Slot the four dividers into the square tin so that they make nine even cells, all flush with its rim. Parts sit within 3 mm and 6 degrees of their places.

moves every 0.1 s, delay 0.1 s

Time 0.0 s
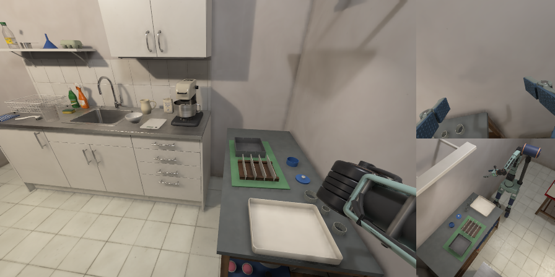C528 R612577300588547506500512401138e535514215 E503528

hold
E511506
E536521
E568540
E593555
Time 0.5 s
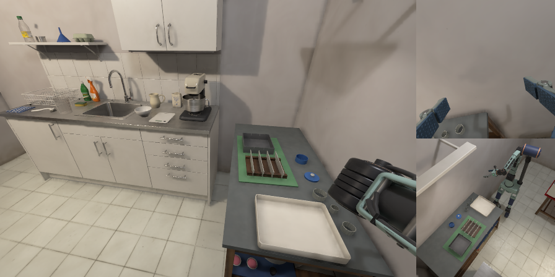C532 R620575286588547494487512402138e533513211 E510532

E599559
E584550
E553531
hold
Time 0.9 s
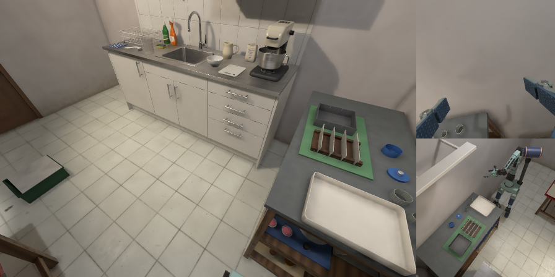C544 R633571240580547463452512413138e524508203 E531545

hold
hold
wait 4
B500501499
B500502498
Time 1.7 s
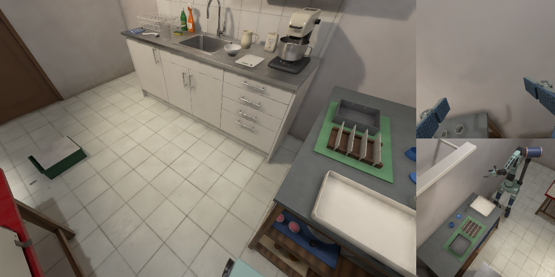C545 R634570236578547460449512415138e523508202 E533546

B500503496
B500505495
B501507493
B501508492
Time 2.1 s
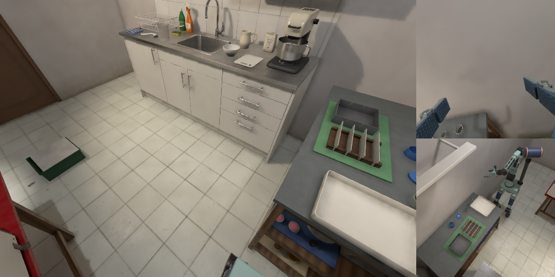C545 R633571236578547460449512415138e523508203 E533546

B501509491
B500510489
B501512487
B501513486
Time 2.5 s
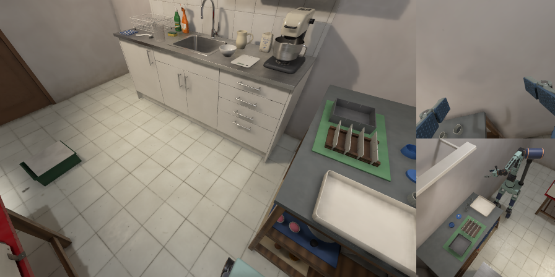C545 R634570236578547460449512415138e523508203 E533546

B501514485
B501516484
B501517483
B502518481
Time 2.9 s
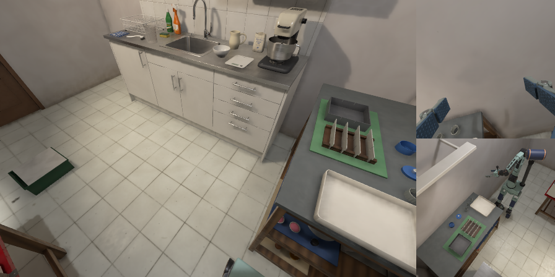C545 R634570236579547460449512415138e523508203 E533546

B502519479
B502520478
B501522477
B502523476
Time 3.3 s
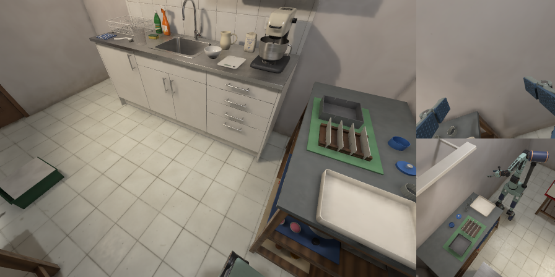C545 R634570236579547460449512415138e523508202 E533546

B502524475
B502525474
B502527472
B503528471
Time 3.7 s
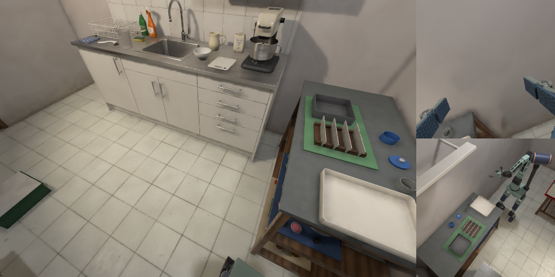C545 R634570236579547460449512415138e522508203 E533546

B503528470
B503529470
B502530469
B503531467
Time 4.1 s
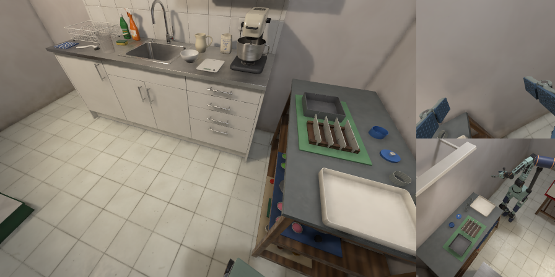C545 R633571236579547460449512415138e522508203 E533546

B503532466
B503533465
B503534464
B503535464
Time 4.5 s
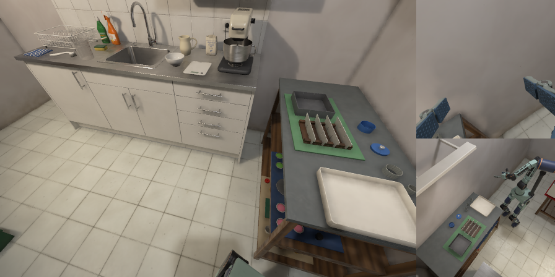C545 R634570236579547460449512415138e522508203 E533546

B504535463
B504535463
B504536461
B503537461
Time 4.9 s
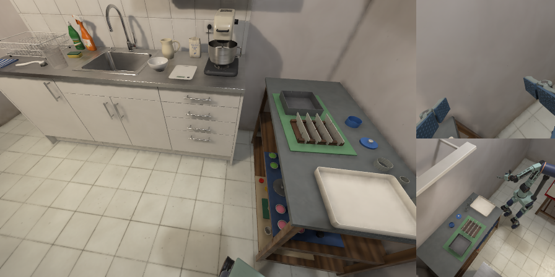C545 R633571236579547460449512415138e521508203 E533546

B503538460
B504538460
B504539459
B504539459
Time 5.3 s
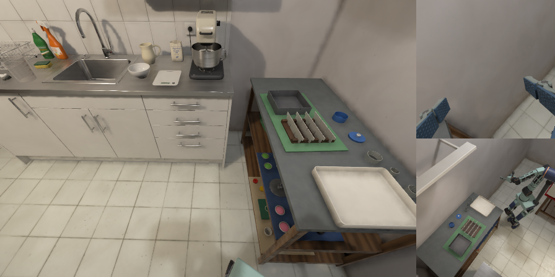C545 R634570236579547460449512415138e521508203 E533546

B504539459
B504539459
B504540458
B504541457
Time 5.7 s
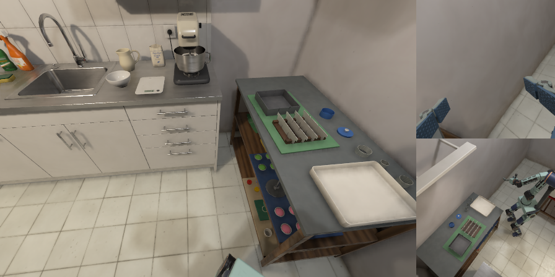C545 R633571236579548460449512415138e521508204 E533546

B504540458
B504541457
B504541457
B504540457
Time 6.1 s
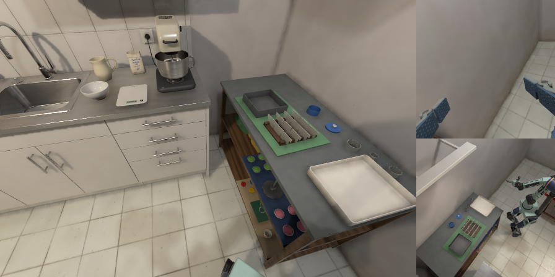C545 R634570236579547460449512415138e521508204 E533546

B504540457
B504541457
B504541457
B504540458
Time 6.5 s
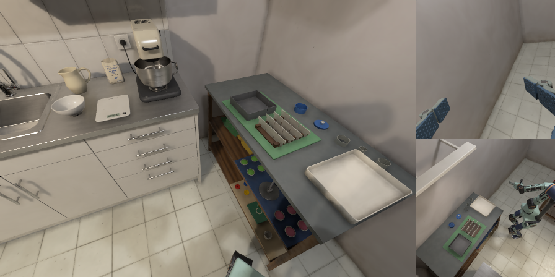C545 R634570236579547460449512415138e521508204 E533546

B504540458
B504540459
B504540458
B504539459
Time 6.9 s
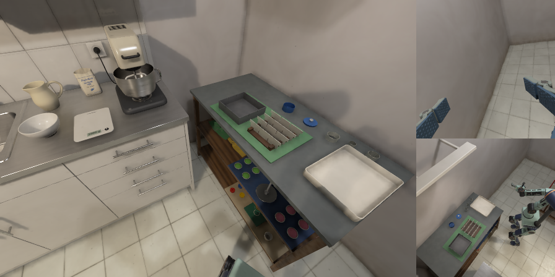C545 R634570236579547460449512415138e521508203 E533546

B504539459
B504538460
B504538460
B504537460
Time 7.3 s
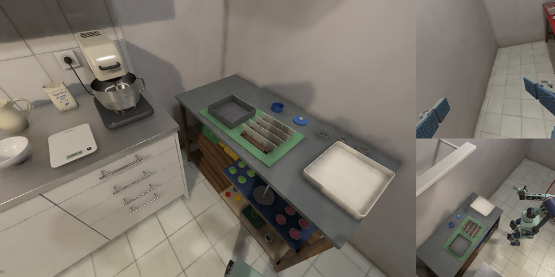C545 R634570236579547460449512415138e521508204 E533546

B504536461
B504536462
B503536463
B503535463
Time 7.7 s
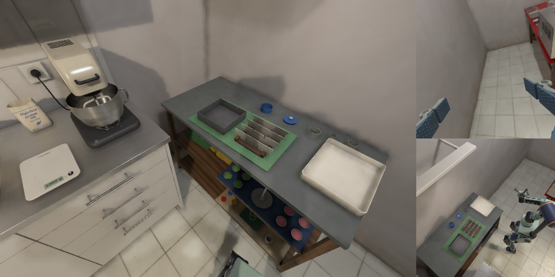C545 R634570236579547460449512415138e521508203 E533546

B503534464
B503534465
B503533466
B503532467
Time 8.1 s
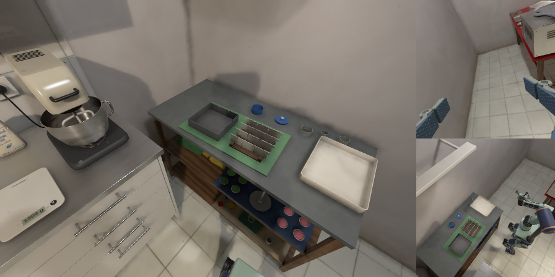C545 R634570236579547460449512415138e522508203 E533546

B503530468
B503530468
B503529469
B502528470
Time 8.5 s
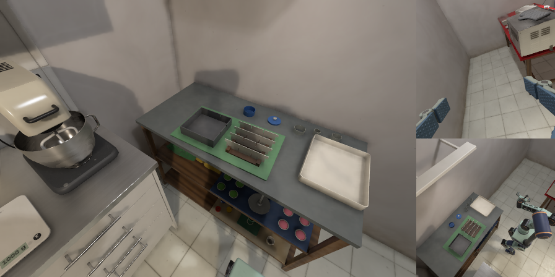C545 R634570236579547460449512415138e522508203 E533546

B502527472
B502526473
B502525474
B502524475
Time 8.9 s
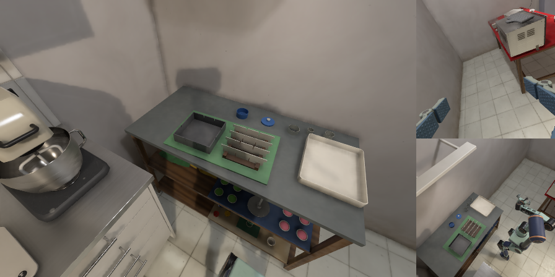C546 R634570236579547460449512415138e522508203 E533546

B502522476
B502521478
B502520479
B502519480
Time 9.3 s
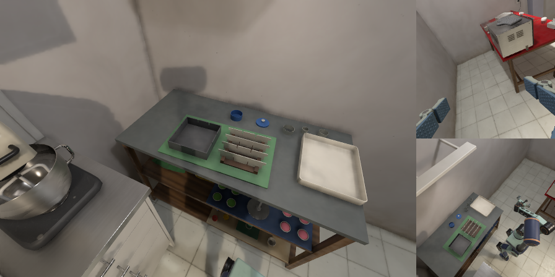C545 R633570236579547460449512415138e523508202 E533546

B501518481
B501517483
B501515484
B501513485
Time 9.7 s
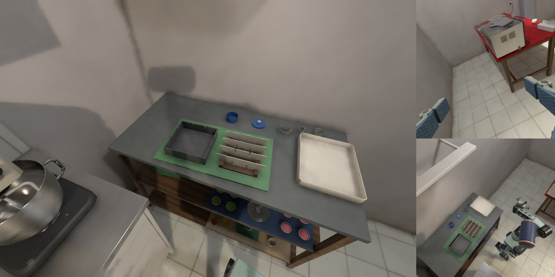C545 R634570236579547460449512415138e523508203 E533546

B501512487
B501512488
B501510489
B501509491
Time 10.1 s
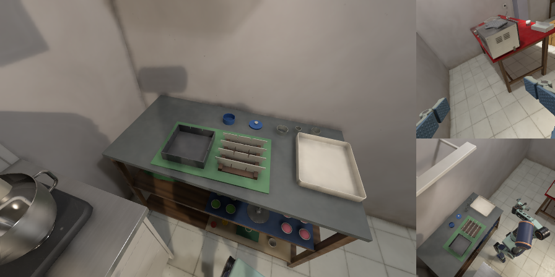C546 R634570236579547460449512415138e523508202 E533546

B501507493
B500506494
B500504495
B500503497
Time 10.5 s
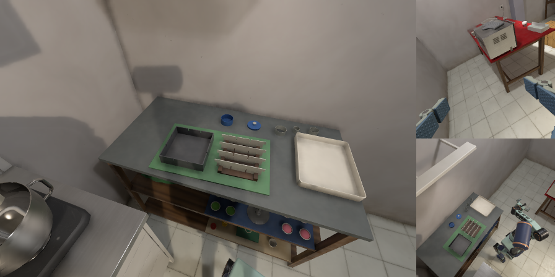C545 R634570236579547460449512415138e523508202 E533546

hold
hold
hold
R496503509502505501460
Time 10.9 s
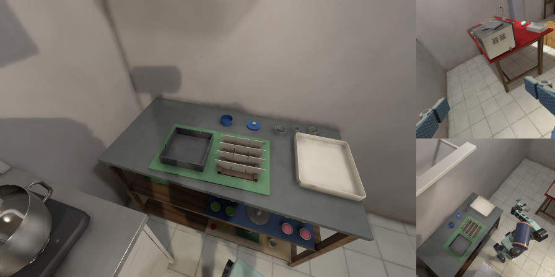C545 R634570236579547460449512415138e524508202 E533546

R490505520505510501460
R487508529507513501460
R485509532508516502460
R484510534508517503460
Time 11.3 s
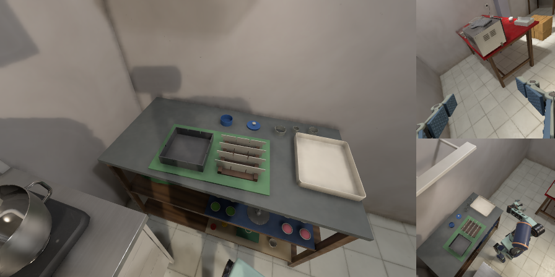C545 R628573247569553451434519428102e533502216 E533546

R484510535508517503460
R483510534509517502460
R483510533509516502460
R484510534509516502472
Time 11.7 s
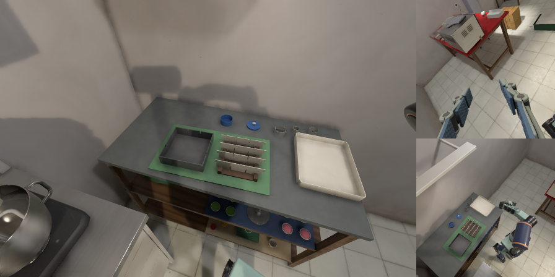C545 R620578262553562442417524450044e542499233 E533546

R484510534509517502500
R484510534509517502500
R484509534509517502500
R484509534509517502500
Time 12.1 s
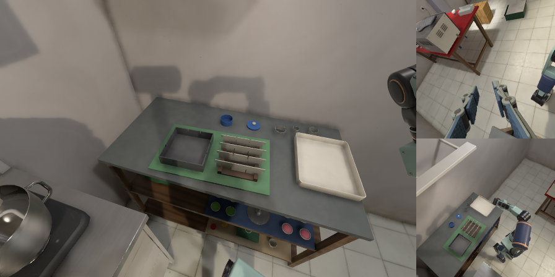C545 R614581275538570440408527473031e548500244 E533546

R483510534509516503500
R483510534509516503500
R484509534508517502500
R484509534508517502500
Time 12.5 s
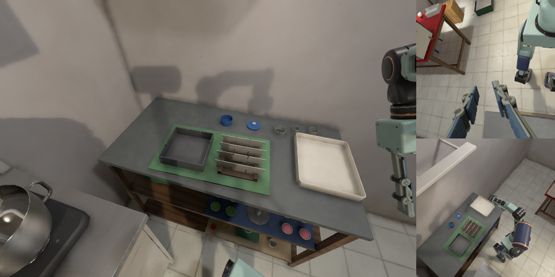C545 R605586293518580442403525505031e556503258 E533546

R484510535509516502500
R484510534509516502500
R484510534509517502500
R483511535508517502500
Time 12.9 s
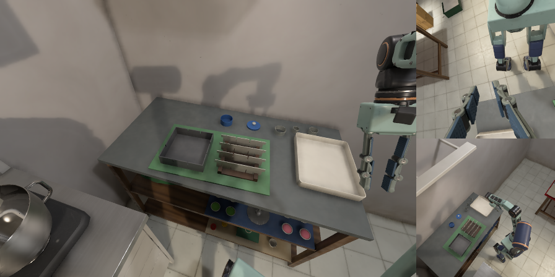C545 R599590306503586449406520528031e559505265 E533546

R483512536508517503500
R483513537507518503500
R483514536506518503500
R482515537505518503500
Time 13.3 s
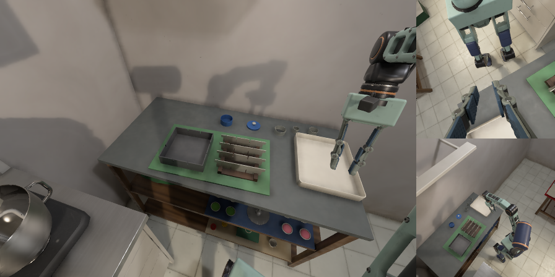C545 R591595322487591459417513554031e562509273 E533546

R482516538504518504500
R482518539503518505500
R482519539502518505500
R482520538502519505500
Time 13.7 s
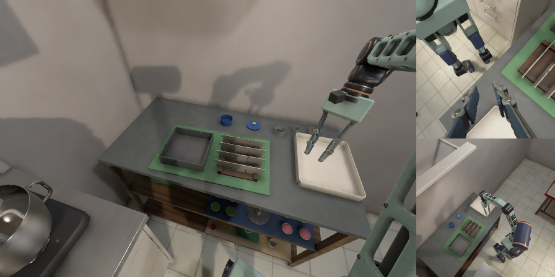C545 R581603341470591470437505578031e567518285 E533546

R482520538501519505500
R482520538501518505500
R482521539501518505500
R482520539501518506500
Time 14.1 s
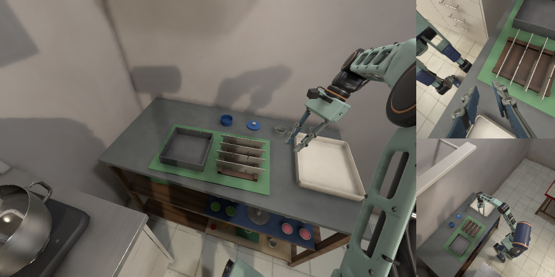C546 R574611356458588479458502591031e569524292 E533546

R482520539501519506500
R482521539501519505500
R481521539501518505500
R482520539501518506500
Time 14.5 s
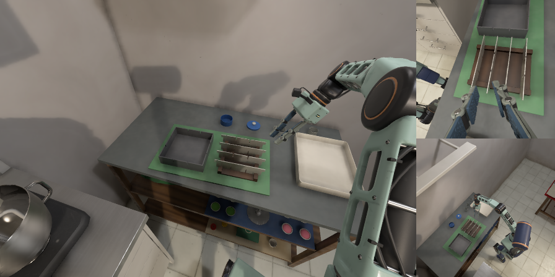C545 R565621375445584494488499599031e572535302 E533546

R483520539501518506500
R483520538501518505500
R483519536501518504500
R486515530501515504500
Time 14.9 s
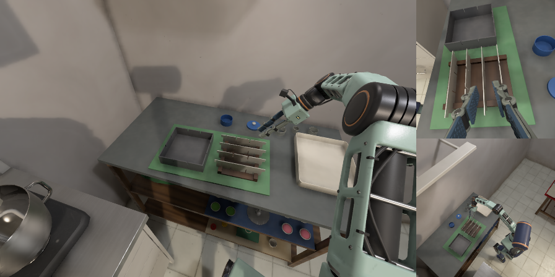C545 R557630392439579509515500599031e572544308 E533546

R491511522501510503500
R496506511501505501500
R498501503501502500500
R500499500
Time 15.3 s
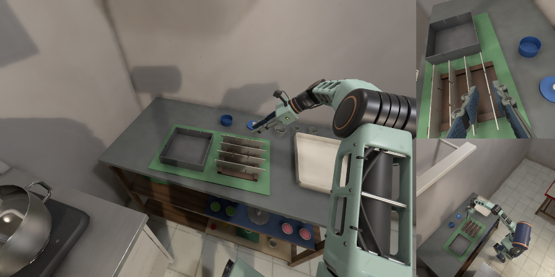C546 R554633397438577515524500597031e572546309 E533546

hold
hold
hold
R494510502
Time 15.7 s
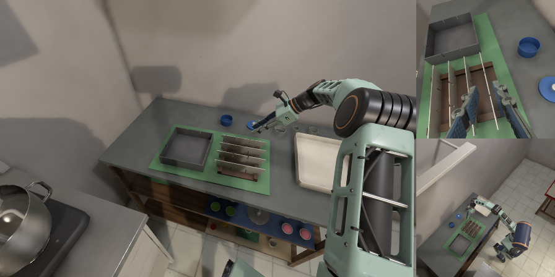C545 R554633398438577516524500597031e572546309 E533546

R488521504
R483529505499500501500
R483530505
R485529505500499500500
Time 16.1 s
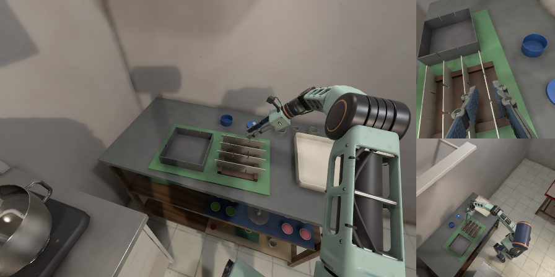C545 R548644399438577515524501597031e570552313 E533546

R486526504
R488520503
R492514502
R496507501
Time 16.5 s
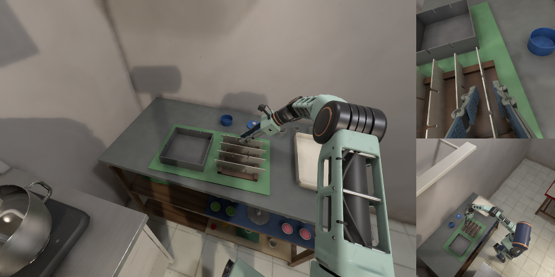C545 R543653401438577514523501597031e569557316 E533546

R499502500
hold
hold
R500500500500500500469
hold
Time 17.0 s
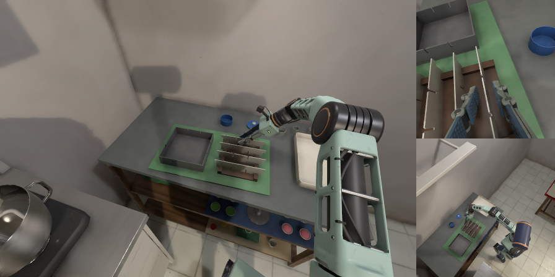C545 R542654401438577515523500597030e569557316 E533546

hold
hold
hold
hold
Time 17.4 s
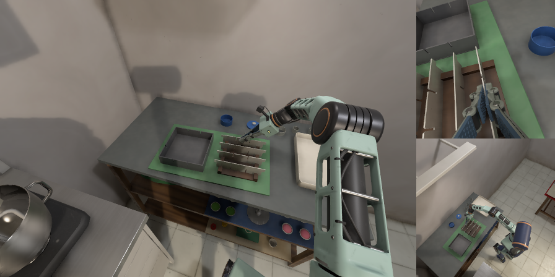C545 R542654401438577515523500597002e569557316 E533546

hold
hold
R500488500
R500475500
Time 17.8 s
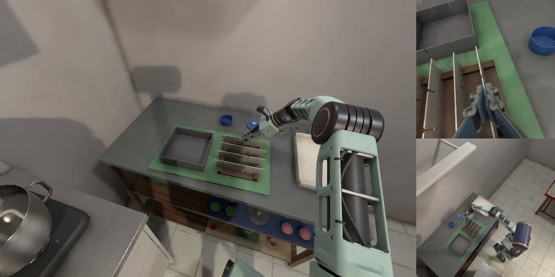C546 R542653401438577515523501597001e569557316 E533546

R498463500
R493461500
R477470500
R461484499
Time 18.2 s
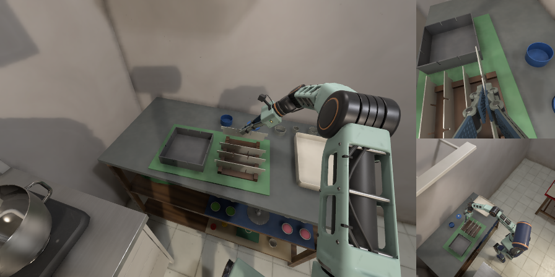C545 R538637401438577515523500597001e565547312 E533546

R452494500
R452499500
R451502500
R451501500
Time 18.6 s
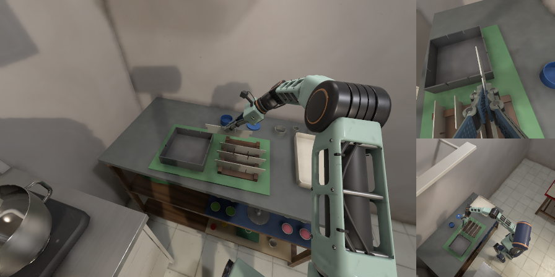C545 R516636400438577514523501597001e556543312 E533546

R451501500
R451501499
R451501499
R451501499
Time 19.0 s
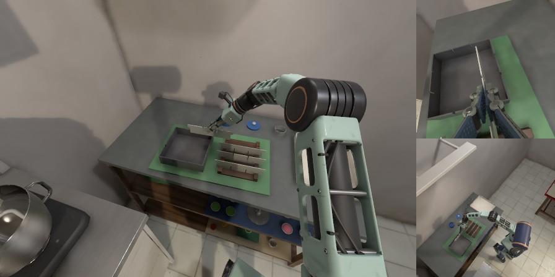C545 R494636400438577514523501597001e545542312 E533546

R453502500
R457502500501500500500e475503501
R469506500
R482510500
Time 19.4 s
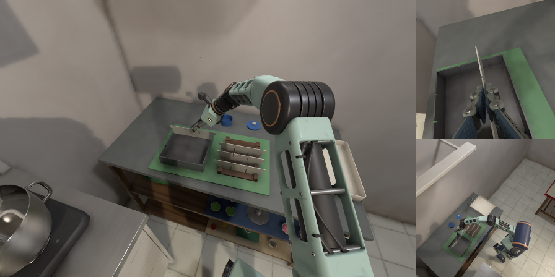C545 R476638400438577515523500597001e536544313 E533546

R494508500
hold
hold
R500500500
